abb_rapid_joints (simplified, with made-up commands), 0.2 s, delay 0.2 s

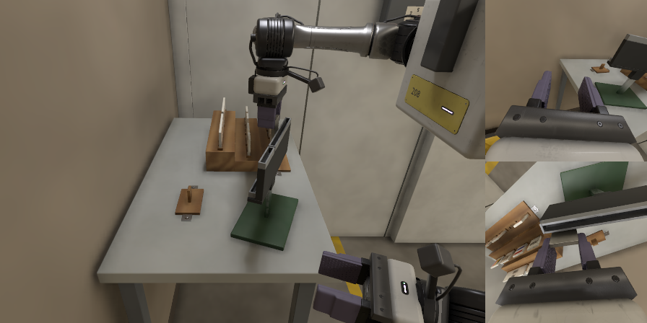R joints 89 21 -84 108 91 -96 -72, 445 -15 219, -1 0 -100, 35 94 0, 39. L joints -30 37 20 130 82 -16 141, 399 367 143, 94 -35 1, -35 -94 0, 48. Torso joints 322. Base. Camera 523 624 474, -3 -87 -50, -100 2 2
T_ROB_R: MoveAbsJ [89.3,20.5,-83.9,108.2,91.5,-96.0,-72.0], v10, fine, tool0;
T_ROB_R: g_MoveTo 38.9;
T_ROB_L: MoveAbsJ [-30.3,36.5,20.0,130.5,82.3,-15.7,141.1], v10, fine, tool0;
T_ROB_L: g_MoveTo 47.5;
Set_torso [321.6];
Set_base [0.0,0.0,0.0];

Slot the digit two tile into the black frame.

T_ROB_R: MoveAbsJ [89.1,20.5,-83.9,108.9,91.1,-95.7,-71.3], v20, fine, tool0;
T_ROB_R: g_MoveTo 0.0;
